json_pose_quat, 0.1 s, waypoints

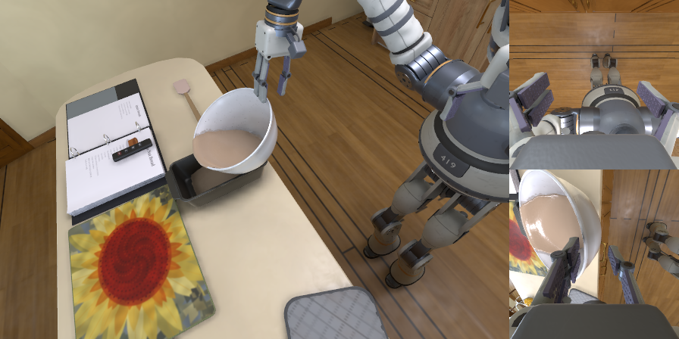R 440 -270 234, 23 0 -97, -97 0 -23, 44. L 265 96 290, 0 0 -100, 0 -100 0, 120. Camera 660 226 656, -16 -58 -80, -89 43 -13
{"right": {"position": [0.440, -0.270, 0.234], "rotation": [0.084, -0.702, 0.702, -0.083], "gripper": 0.044}, "left": {"position": [0.265, 0.096, 0.290], "rotation": [0.001, 1.000, 0.001, 0.002], "gripper": 0.120}}

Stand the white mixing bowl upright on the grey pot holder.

{"right": {"position": [0.442, -0.270, 0.226], "rotation": [0.082, -0.702, 0.703, -0.081], "gripper": 0.081}, "left": {"rotation": [0.001, 1.000, 0.000, 0.001]}}
